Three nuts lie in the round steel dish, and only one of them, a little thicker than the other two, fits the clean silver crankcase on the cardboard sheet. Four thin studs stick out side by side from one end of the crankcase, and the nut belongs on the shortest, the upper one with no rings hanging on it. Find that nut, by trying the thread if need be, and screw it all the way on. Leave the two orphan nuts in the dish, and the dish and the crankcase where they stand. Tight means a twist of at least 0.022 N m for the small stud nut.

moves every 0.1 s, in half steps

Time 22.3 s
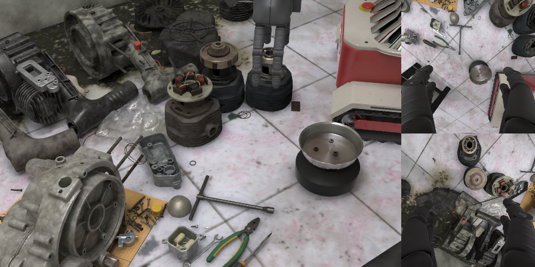C541 R492626562500600500477500403126t518426647i518574647m482574647r482426647e550559620 L526629454500600500523500597126t518574647i518426647m482426647r482574647e590551407

R500496500 L500498500
R501504499e506528494 L501504499
R504520499e514570488 L504518499e490496496
R504534499e518592484 L503528500e487504496
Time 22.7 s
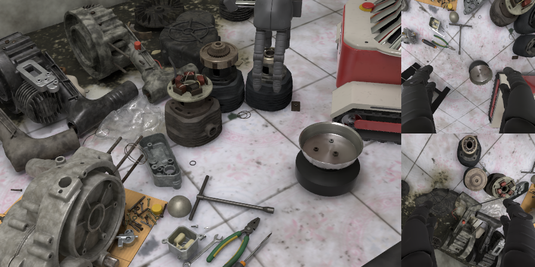C541 R492629562501600500477500403126t518426647i518574647m482574647r482426647e551566619 L527632454501600500523500597126t518574647i518426647m482426647r482574647e590550406

R499526501500500500500e515586481 L500524500e493518499
Re514560480 L499510501e500518500
L499498501
R500494500e506508491
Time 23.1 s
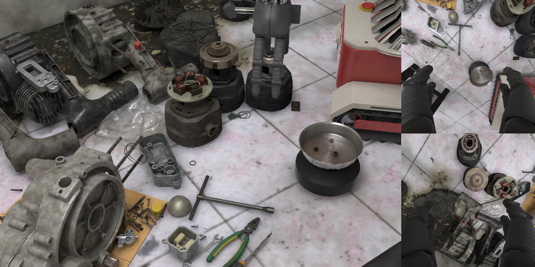C541 R492631562500600500477500403126t518426647i518574647m482574647r482426647e554579615 L526635454500600500523500597126t518574647i518426647m482426647r482574647e589553406

R500498500501500501500
hold
hold
hold
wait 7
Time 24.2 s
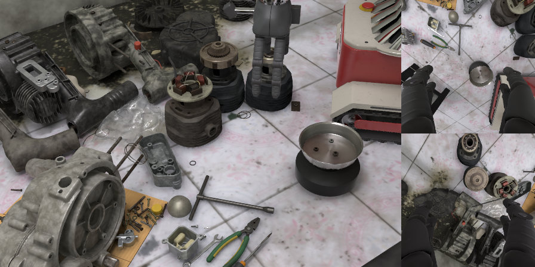C541 R492632562500600500477500403126t518426647i518574647m482574647r482426647e554580615 L526635454500600500523500597126t518574647i518426647m482426647r482574647e589553406

L503498500500498500500
L511502503500490500500t500496500i500504500m500504500r500496500
L520506505500482500500t500493500i500508500m500508500r500492500
L528510508501472499500t500490500i500510500m500510500r500490500
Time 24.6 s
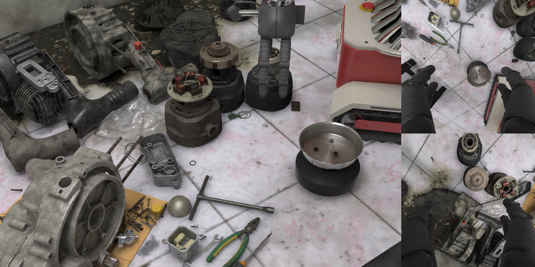C541 R492632562500600500477500403126t518426647i518574647m482574647r482426647e554580615 L529636455500600500514500599121t518569647i518432647m482432647r482568647e591555406

L534514511503466500500t500489500i500510500m500510500r500490500
L534516511503462500500t500491500i500510500m500510500r500490500
L534516511503462497500t500493500i500511500m500511500r500489500
L533514509503464497500t500495500i500511500m500511500r500489500
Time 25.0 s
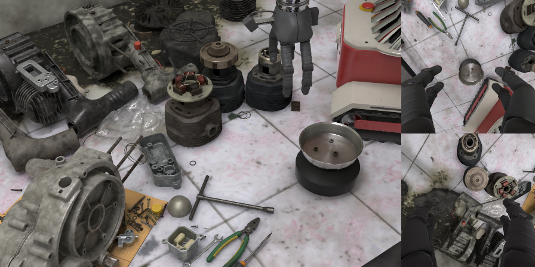C541 R492632562500600500477500403126t518426647i518574647m482574647r482426647e554580615 L536640457501600502485498599097t518558647i518444647m482444647r482556647e598561407

L533514509501464499500t500495500i500511500m500511500r500489500
L533514509501464499500t500494500i500511498m500511498r500489498
L531516508501464499500t500493500i500511494m500511494r500489494
L530516509501464499500t500492500i500511490m500511490r500489490
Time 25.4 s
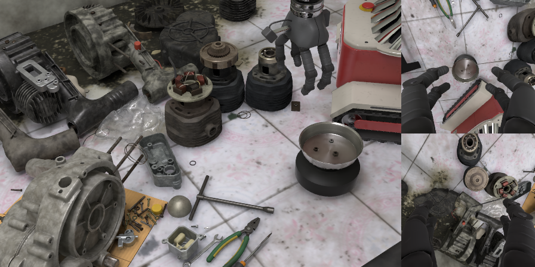C541 R492632562500600500477500403126t518426647i518574647m482574647r482426647e554580615 L542644459501600504462497592079t518551647i518456645m482456645r482544645e607567410

L528516508501464499500t500491498i500511487m500511487r500489487
L527518507501464499500t500491495i500511489m500511489r500489489
L528520508503462500500t500491491i500510493m500510493r500490493
L526520508503462500500t500491488i500510497m500510497r500490497
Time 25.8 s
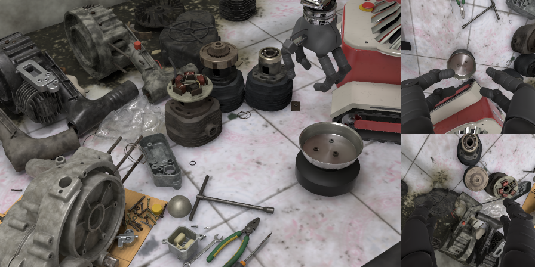C541 R492632562500600500477500403126t518426647i518574647m482574647r482426647e554580615 L549649461501600506434496575051t518538640i518471631m482471631r482529631e616573414

L524520507501464499500t500491488i500510499m500510499r500490499
L524522507501464499500t500490492i500505500m500505500r500495500
L524524507501464499500t500492496i500505500m500505500r500495500e542532532
L523526505501464499500t500493499i500504500m500504500r500496500
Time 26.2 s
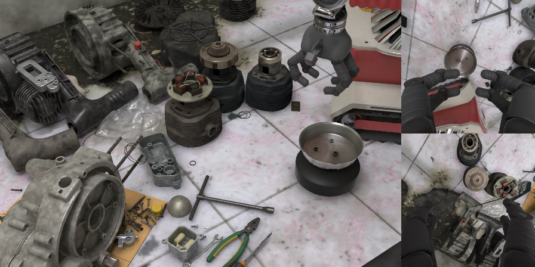C541 R492632562500600500477500403126t518426647i518574647m482574647r482426647e554580615 L554654463500600508416496554032t518527630i518479631m482479631r482521631e625579420

L520526505501464499500t500495500i500503500m500503500r500497500
L520526505501464499500t500494500
L518528507503462500500t500494500
L518532507503462500500t500499500i500501500m500501500r500499500
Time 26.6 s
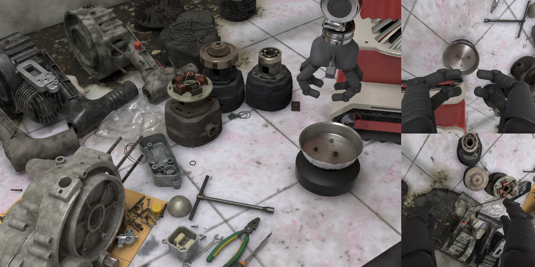C541 R492632562500600500477500403126t518426647i518574647m482574647r482426647e554580615 L558660464499600509405496531024t518521630i518481631m482481631r482519631e633585427

L517532505501464499500t500499499i500505498m500505498r500495498
L516534504501466499500t500499500i500501500m500501500r500499500
L514538503501464499500i500499500m500499500r500501500
L513542504501462499500t500498501
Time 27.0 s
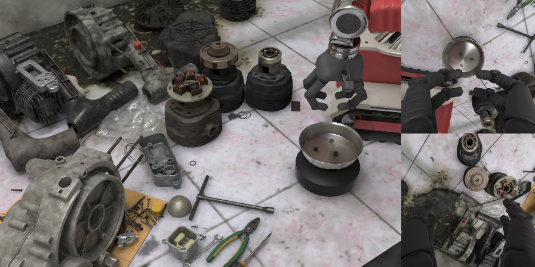C541 R492632562500600500477500403126t518426647i518574647m482574647r482426647e554580615 L561670465497599510400497500021t518519630i518483630m482483630r482517630e639590436

L510542504501464499500
L511544503501464499500
L509546503503464500500
L509548503503462500500
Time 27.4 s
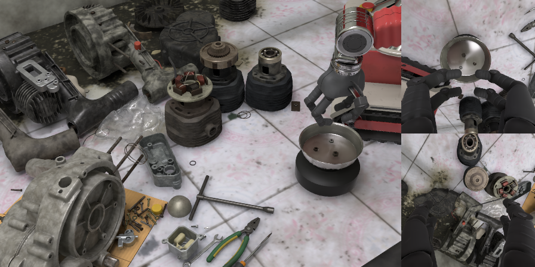C541 R492632562500600500477500403126t518426647i518574647m482574647r482426647e554580615 L563679466496599511403498476021t518518631i518481630m482481630r482519630e643596446

L507552501501462499500
L504554501501464499500
L504556501500466500500
L503548500500478500500
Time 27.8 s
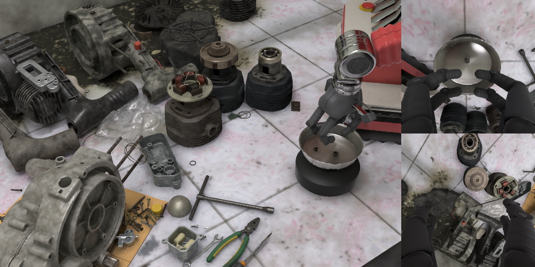C541 R492632562500600500477500403126t518426647i518574647m482574647r482426647e554580615 L565693466494599510414500448021t518518631i518481630m482481630r482519630e644602457

L501538499500492500500e493516524
L500520500500498500500e495510514
hold
hold
hold
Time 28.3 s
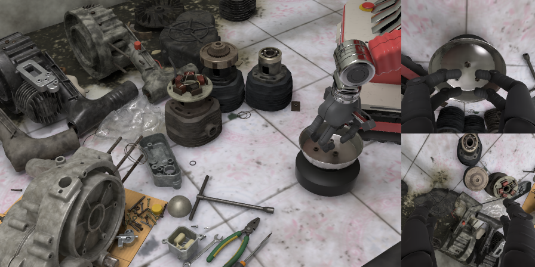C541 R492632562500600500477500403126t518426647i518574647m482574647r482426647e554580615 L565697466494599510415500447021t518518631i518481630m482481630r482519630e643604460

hold
hold
hold
L500496500
hold
L501496499
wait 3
L500502500
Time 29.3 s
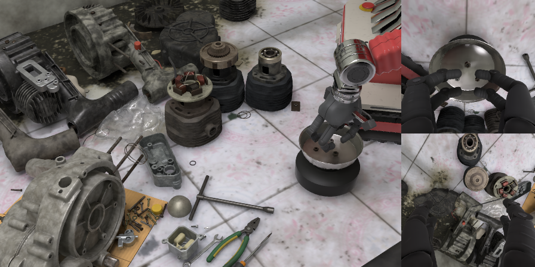C541 R492632562500600500477500403126t518426647i518574647m482574647r482426647e554580615 L565697466494599510415500447021t518518631i518481630m482481630r482519630e643604460

L500506503500498500500
L501508504
L501508501
L500508500500498503500
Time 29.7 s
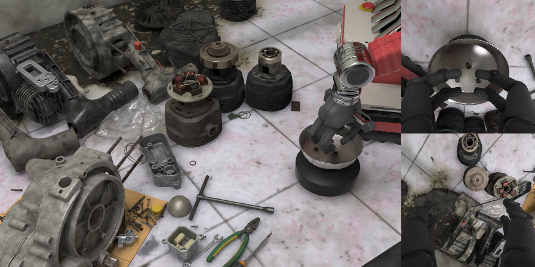C541 R492632562500600500477500403126t518426647i518574647m482574647r482426647e554580615 L565699466494599510416500446021t518518631i518481630m482481630r482519630e643605461

L500508500
L501510501500500500500
L501510501
L500508500
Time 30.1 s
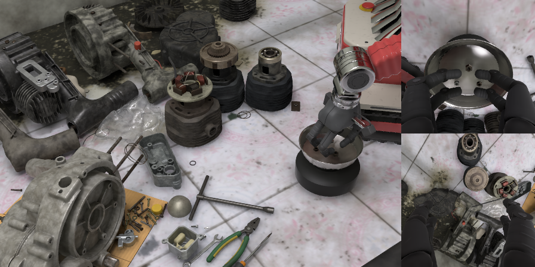C541 R492632562500600500477500403126t518426647i518574647m482574647r482426647e554580615 L565702466493599510416500445021t518518631i518481630m482481630r482519630e642605461

L500508500
L500508500
L501508501
L501508501
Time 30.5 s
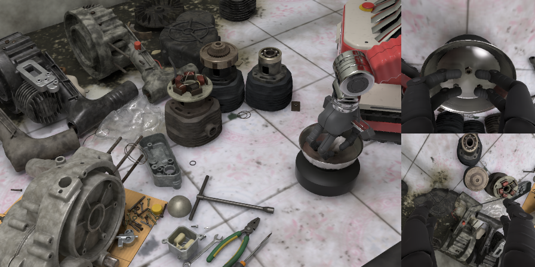C541 R492632562500600500477500403126t518426647i518574647m482574647r482426647e554580615 L565704466493599510416500445021t518518631i518481630m482481630r482519630e641606462

L500506500
L500502500
L500502500
L500502500
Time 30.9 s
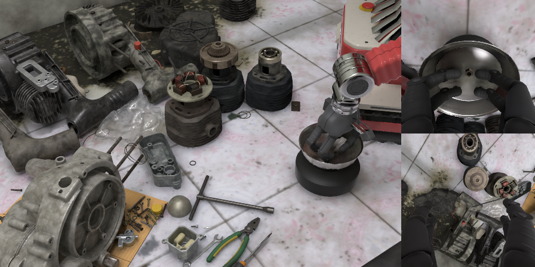C541 R492632562500600500477500403126t518426647i518574647m482574647r482426647e554580615 L565705466493599510416500446021t518518631i518481630m482481630r482519630e641606462

L499502501
L500498500
hold
Lt500501500
hold
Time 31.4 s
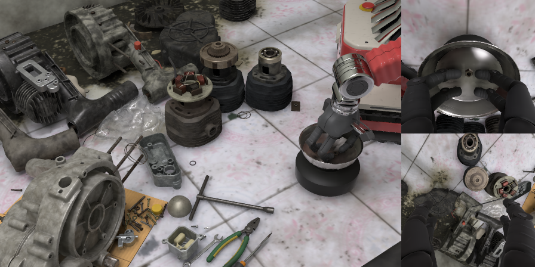C541 R492632562500600500477500403126t518426647i518574647m482574647r482426647e554580615 L565706466493599510416500446021t518518630i518481630m482481630r482519630e640606462

hold
hold
hold
L499494501t500496500i500503500m500503500r500497500
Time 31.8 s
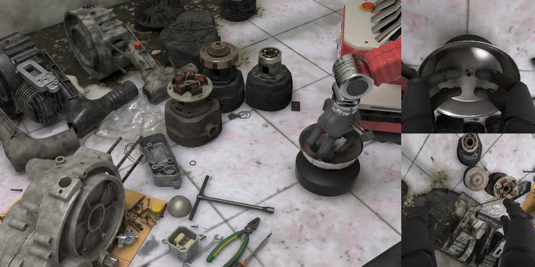C541 R492632562500600500477500403126t518426647i518574647m482574647r482426647e554580615 L565706466493599510416500445021t518519630i518481630m482481630r482519630e640606462

L499492501t500495500i500505500m500505500r500495500
hold
Lt500497500i500505500m500505500r500495500
Lt500497500i500505500m500505500r500495500
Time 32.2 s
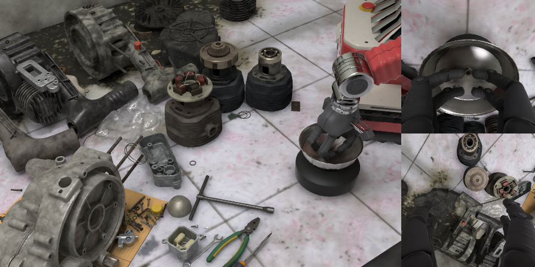C541 R492632562500600500477500403126t518426647i518574647m482574647r482426647e554580615 L565705467493599510416500445011t518514630i518487630m482487630r482513630e641606462

Li500505500m500505500r500495500
Lt500502500i500499500m500505500r500495500
Lm500505500r500495500
Lm500505500r500495500
